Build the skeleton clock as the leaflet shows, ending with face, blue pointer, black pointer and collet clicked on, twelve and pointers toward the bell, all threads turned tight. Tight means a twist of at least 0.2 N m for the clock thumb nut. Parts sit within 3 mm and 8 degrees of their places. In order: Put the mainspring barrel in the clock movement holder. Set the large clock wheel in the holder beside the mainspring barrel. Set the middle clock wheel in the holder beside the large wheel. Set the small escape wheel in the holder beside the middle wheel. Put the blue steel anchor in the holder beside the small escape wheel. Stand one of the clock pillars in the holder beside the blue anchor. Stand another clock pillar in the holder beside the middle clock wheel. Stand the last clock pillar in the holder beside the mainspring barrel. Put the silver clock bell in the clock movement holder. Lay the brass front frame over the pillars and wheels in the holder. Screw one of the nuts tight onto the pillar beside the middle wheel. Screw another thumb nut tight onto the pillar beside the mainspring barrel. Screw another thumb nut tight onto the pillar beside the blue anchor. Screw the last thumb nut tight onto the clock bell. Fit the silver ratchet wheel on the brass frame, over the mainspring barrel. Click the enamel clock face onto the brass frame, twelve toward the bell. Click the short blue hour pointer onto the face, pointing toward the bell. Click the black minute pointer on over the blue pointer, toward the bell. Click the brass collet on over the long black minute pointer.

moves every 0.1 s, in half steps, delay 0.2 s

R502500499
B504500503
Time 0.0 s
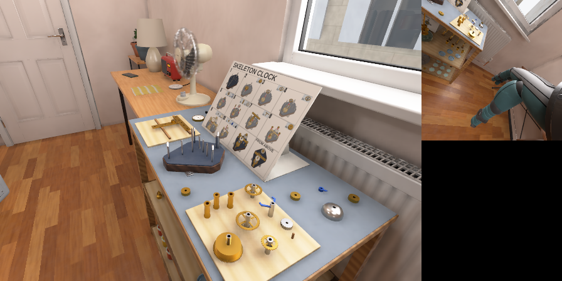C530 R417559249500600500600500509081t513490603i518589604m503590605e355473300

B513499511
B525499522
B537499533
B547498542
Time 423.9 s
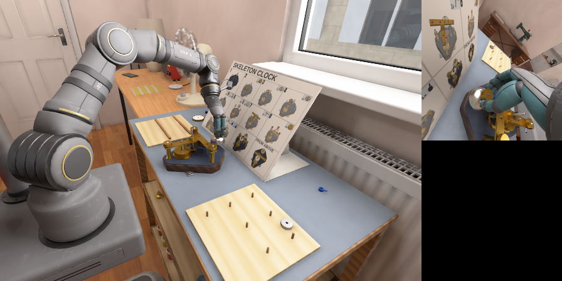C530 R507582411500600500527500404026t512519604i520559606m505557606e446515381

R499500498500364500500
R499500498500362500500
R497500499500362500500m500501500
R497500499500362500500
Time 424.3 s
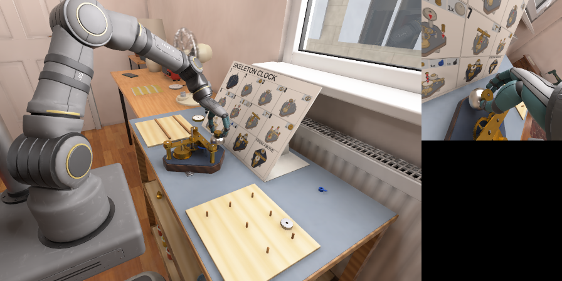C530 R507582411500600500584500445028t512519604i520559606m505559606e438503371

R497500499500366500500
R499498498500384500500
R502498499502404499500
R503498501503420501500
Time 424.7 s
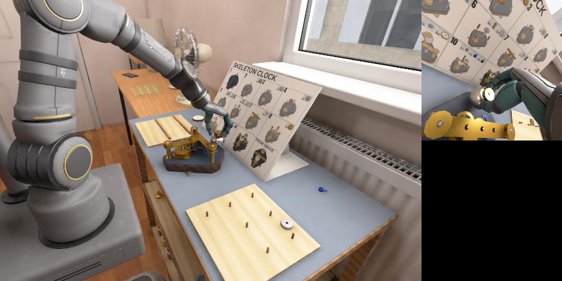C530 R506582411499600499598501520028t512519604i520560606m505560606e437495355

R504498500502426499500
R505498497502430499500e534500467
R505498497502430499500
R504496500502428499500
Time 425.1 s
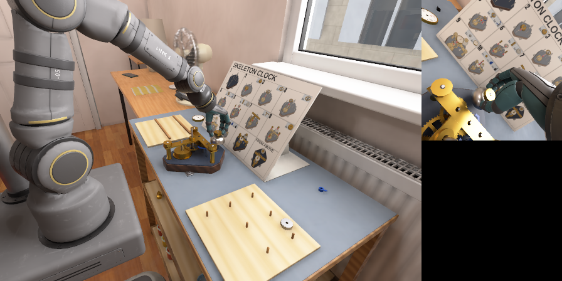C530 R506582411499600499578501563029t512519604i520560606m505560606e439493348

R503496501503418501500
R502496503503398501500
R502496503503378501500
R502496503503366501500e601544489
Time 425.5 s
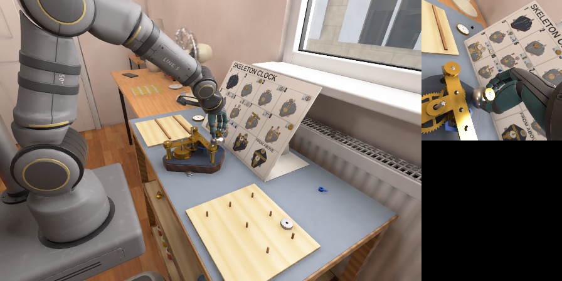C530 R506582410500600498546501589029t512519604i520560606m505560606e445494343

R503496501504362502500
R502498496501360502500
R502500496501360502500
R502502496498360501500
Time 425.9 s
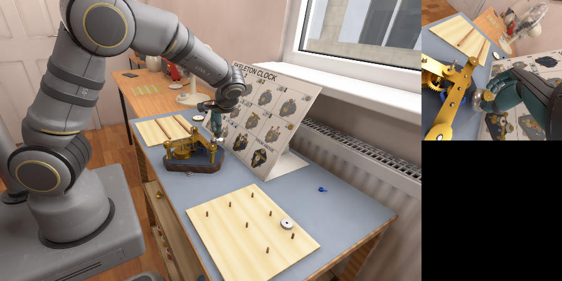C530 R506581411501600500473500596029t512518604i520560606m505560606e460500342

R502504496498362501500
R502504496497362499500
R501504494496362500500
R501504494496362500500
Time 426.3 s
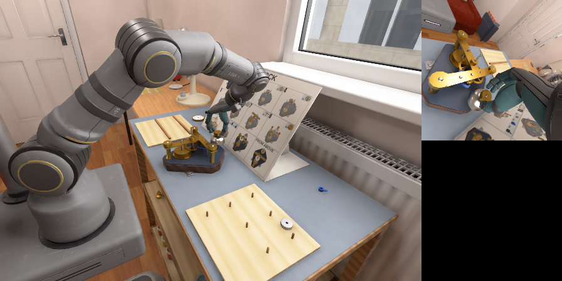C530 R506581411500600502413500549029t513518604i520560606m505560606e475512347

R501502497496382500500
R501502497496422500500
hold
hold
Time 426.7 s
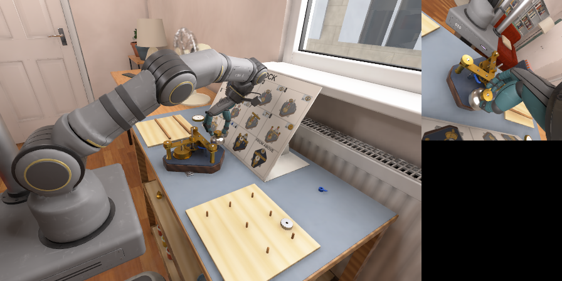C530 R507581411499600502402500478029t513518604i520560606m505560606e480526360

hold
hold
hold
hold
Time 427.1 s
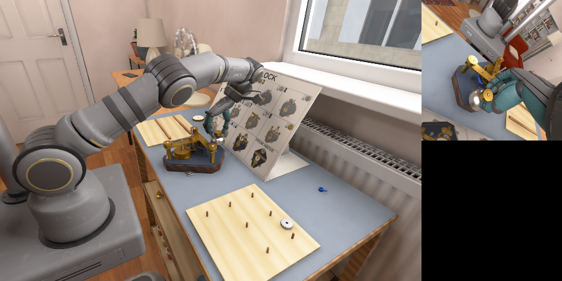C530 R507582411499600500405499468029t513518604i520560606m505560606e480528364

hold
R501498497
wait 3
R501500497500502500500t500502500i500497500m500497500
R499500498500504500500t500505500i500494500m500494500
R500500500500506500500
R500500500502506499500t500504500i500494500m500494500
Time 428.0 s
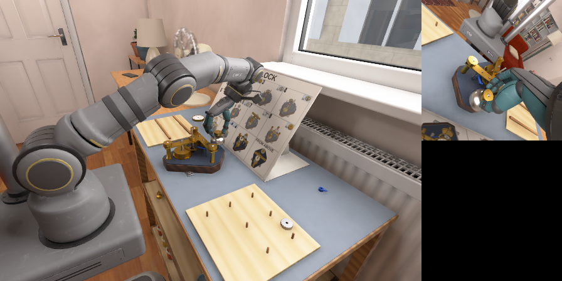C530 R507582411500600500405499469027t513519604i520558606m505559606e480528363

R500500500502506499500t500499500i500494500m500494500
R502500499500508500500t500503499i500498499m500498499
R502500499500526500500t501508498i499497498m500497497
R502500499500552500500t501513497i499496498m500496497
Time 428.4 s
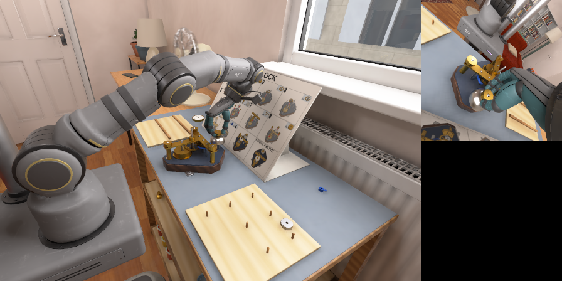C530 R506582411500600500404500472021t513520605i520553606m505554607e480527363

R502500499500584500500
R499498498500610500500t501510498i499494499m500494498
R499498498500626500500
R501498497500634500500
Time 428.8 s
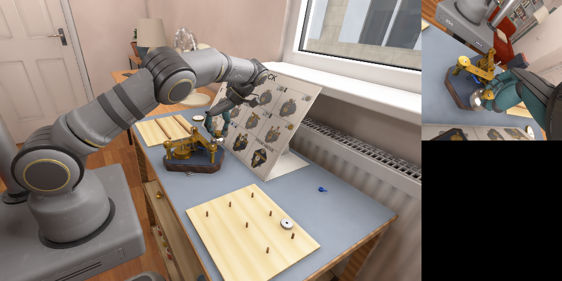C530 R507582411500600500400500503019t512522604i520554605m506554605e480524358

R502498499501636502500t502510497
R501498497501636502500
R501498497503638501500
R501498497500638500500
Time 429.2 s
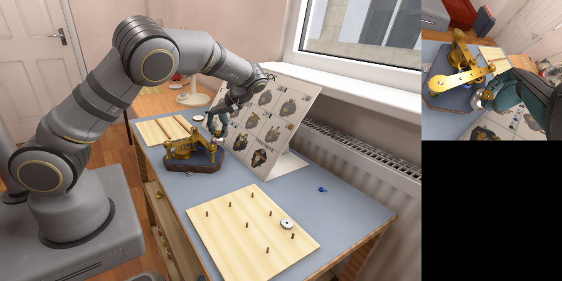C530 R507582411500600499429501570019t512522604i520553606m506554605e474512346

R501498497500638500500t503511497m499495498
R501500494500634500500
R501498494502622499500
R500500496501608497500
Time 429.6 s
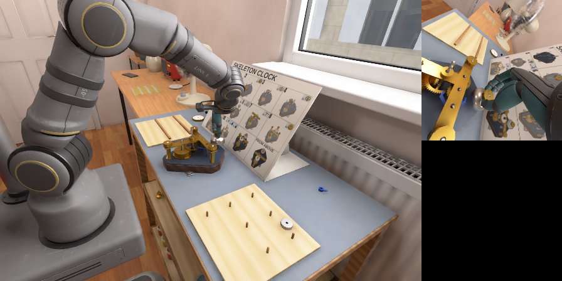C530 R507582411499600499499501600019t512522604i520553606m505554605e460499341

R500500496499596498500t503509499i499494498m500494498
R498498497500586500500e441488527
R499498498502578499500t502507499i498492498m500493498
R497498499502572499500
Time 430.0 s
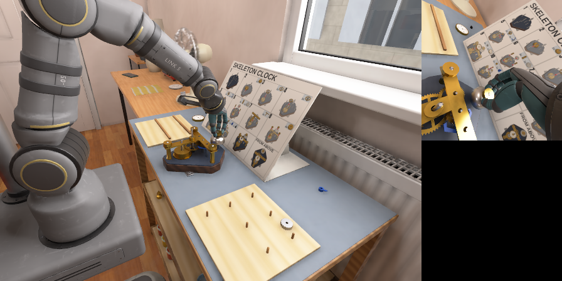C530 R507582411499600499557501582018t513524604i521555606m505555605e446494343

R497498499502572499500e468500532
R499500498499582498500
R500498500499592498500
R502498499498606497500
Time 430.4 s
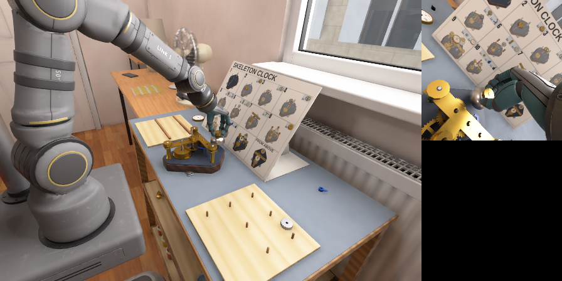C530 R507582411498600501586501551018t513525604i521555606m505555606e439493347

R502498499498620497500
R502498499498630497500
R499498498498634497500
R499498498496636498500
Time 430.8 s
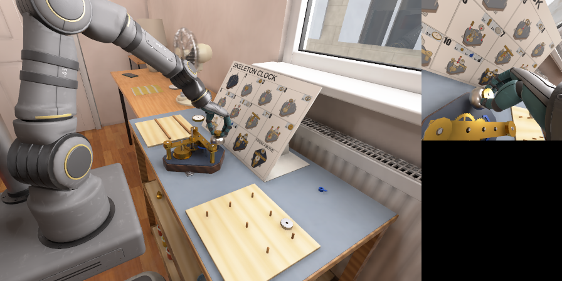C530 R507582411499600501600501493018t514523604i520554606m505554606e437495356

R497498499497636499500t500510497i499493497m500496498
R497498499498634501500
R497498499500634500500
R497498499498610501500
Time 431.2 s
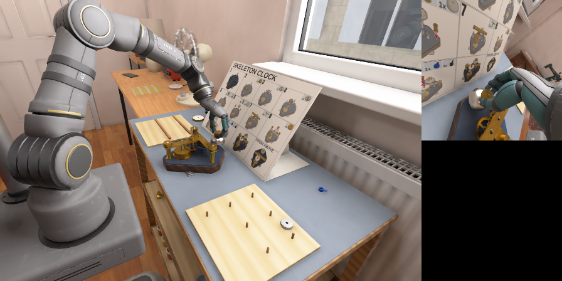C530 R507582411500600500566500425018t514522604i520553605m505553605e439504372

R497498499498570501500
hold
hold
hold
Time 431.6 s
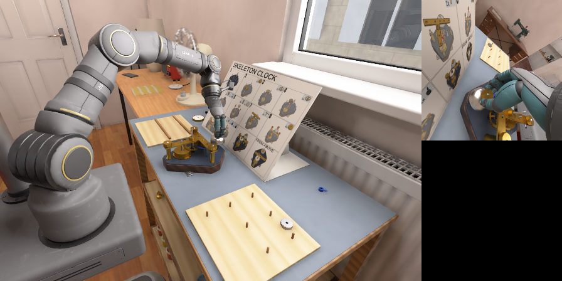C530 R507582411500600500514500401018t513523604i521554605m505554605e446515382

hold
R499498498500496500500t500507499i498494499m500496499
Rt500502500i499498500m500499500
R499498498500494500500t500499500i500501500m500501500
R501498497500490500500t500499500m500501500
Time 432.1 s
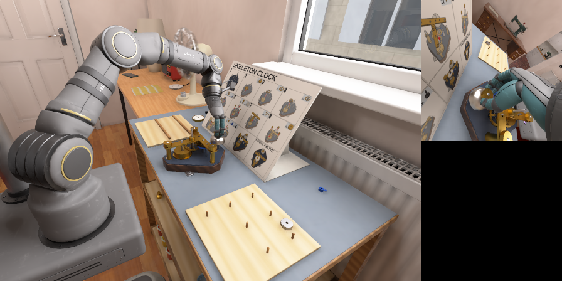C530 R507582411500600500512500401019t514523604i521554606m505554605e447516382

R501498497500470500500t500498499i500502499m500502499
R501498497500446500500t500498500i500502500m500503500
R502498499500416500500t500497500i500504500m500504500
R502498499500390500500i500503500
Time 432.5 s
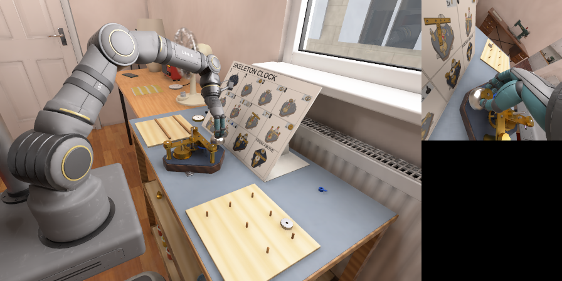C530 R507582411500600500521500402023t514521604i521556605m505556605e446515382

R500498500500374500500m500503500
R497498499500366500500t499500500
R497500499500364500500i499501500
R499500498500364500500t499500500
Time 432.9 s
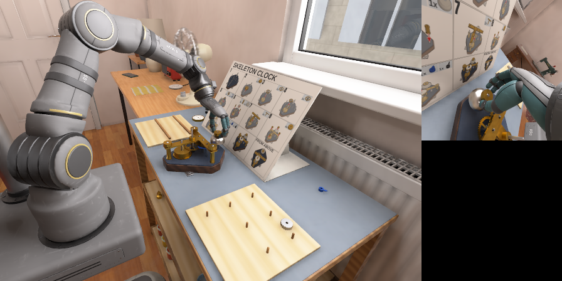C530 R507582411500600500573500432028t514518604i521559605m505560605e439505374

R497500499500364500500
R497500499501368502500m501500500
R499500498501386502500
R502498499502406499500
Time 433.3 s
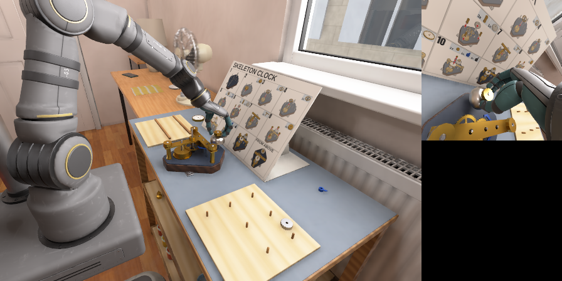C530 R507582411500600499600500503029t513519604i520560605m505560605e436496358

R503496498502420499500
R504496500502426499500e529498463
R505498497502430499500
R506498499502428499500
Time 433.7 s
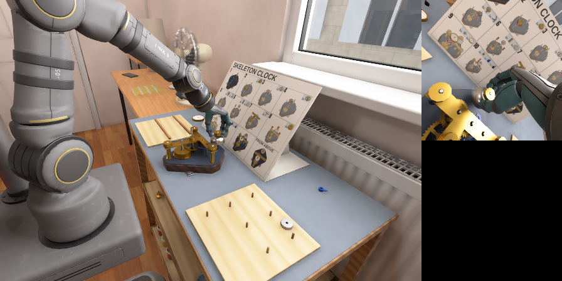C530 R506582411499600499583501555029t513519604i520560605m506560605e438493348

R504496500502428499500
R503496501503418501500
R502496503503398501500e569518478
R502496503503380501500
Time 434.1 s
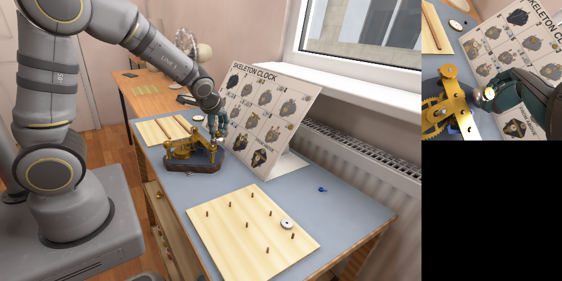C530 R506582410500600498555501583029t513519604i520560605m506560605e444494344

R504496502504368502500
R502498499504364502500
R501500497501364502500
R502502496501364502500
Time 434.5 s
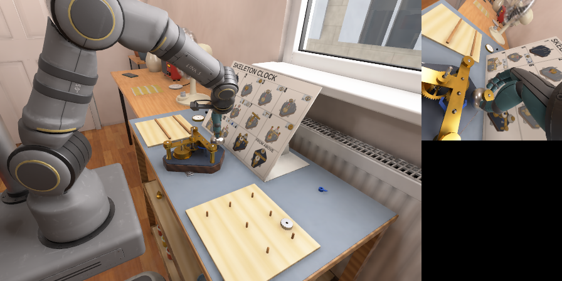C530 R506582411500600499492501600029t513519604i520560605m506560605e456497341

R502502496500364500500
R502502496498364501500
R502502496498364501500
R502502496497364499500
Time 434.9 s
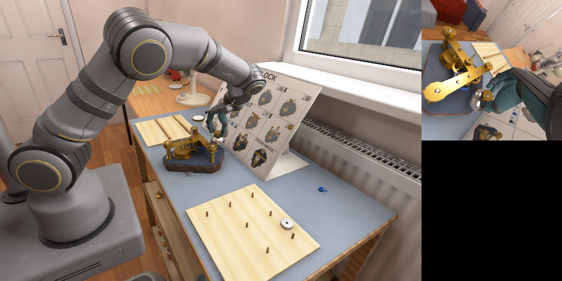C530 R506581411500600501424500565029t513518604i520560605m506560605e472509344

R501502497497364499500
R499502498497384499500
R499502498497426499500
R499500498497464499500
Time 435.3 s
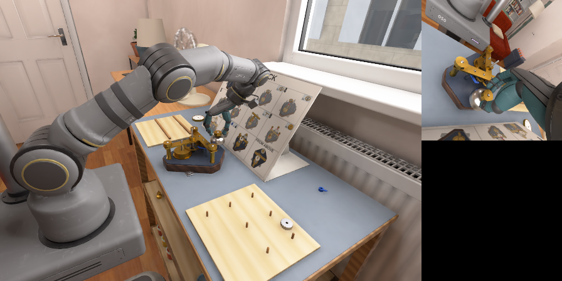C530 R507582411500600502400500494029t513518604i520560605m506560605e480523356

hold
R502500499
hold
hold
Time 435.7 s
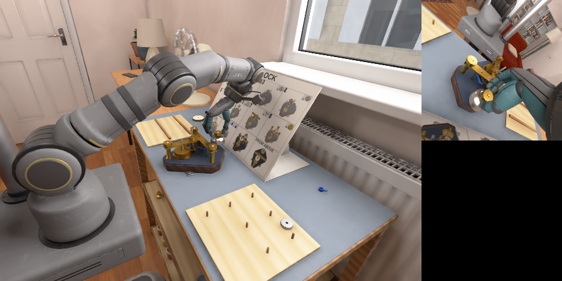C530 R507582411500600501404500471029t513518604i520560605m506560605e480527362

R500500500500502500500t500502500i500498500m500497500
R500500500500504500500t500505500i500495500m500495500
R499500498500506500500m500495500
R501500497500506500500t500504500i500495500m500495500
R501500497500506500500t500499500i500495500m500495500
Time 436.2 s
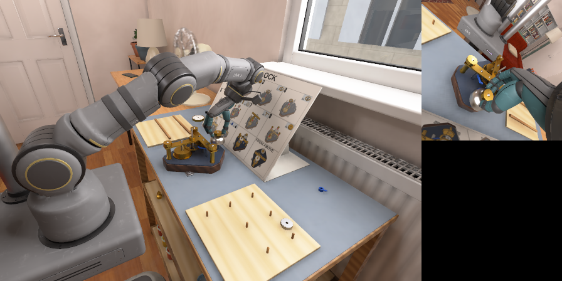C530 R507582411500600500404500472026t513520604i520559605m506558605e480527363

R502498499500510500500i500495500m500495500
R500498500500528500500i500495500m500500499
R502500499500552500500t501505499i500499500m499498499
R502500499500582500500t501509499i499497499m499495498
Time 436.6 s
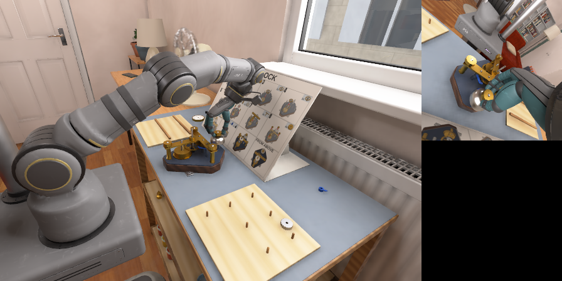C530 R507582411500600500403500475021t512520605i520553606m506554606e480527362

R502500499500610500500t501513497i499496498m499493498
R502498499500626500500i499495498
R502498499500634500500
R502498499501638502500t501510497m500493497
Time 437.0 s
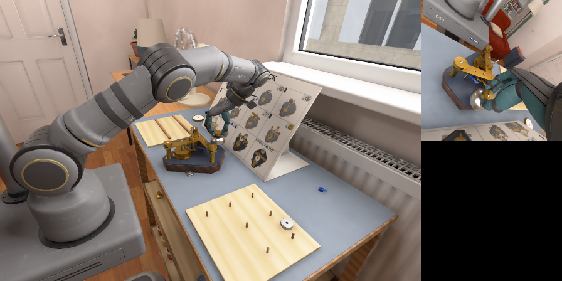C530 R507582411500600500401500514019t513522605i520553606m505554606e480521355

R501498497501638502500
R501498497501638502500
R501498497500638500500
R501498497500638500500
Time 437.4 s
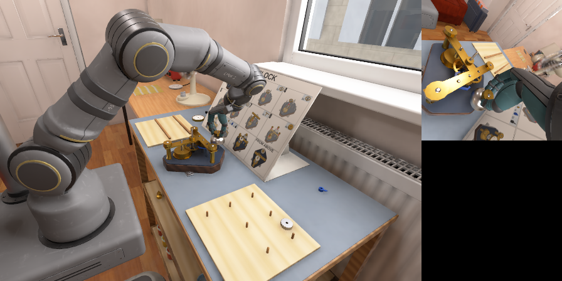C530 R507582411500600500438500578018t513522604i520552605m505554605e471508343

R501498494502636499500
R501498494502622499500
R501500494501606497500
R500500496500594500500
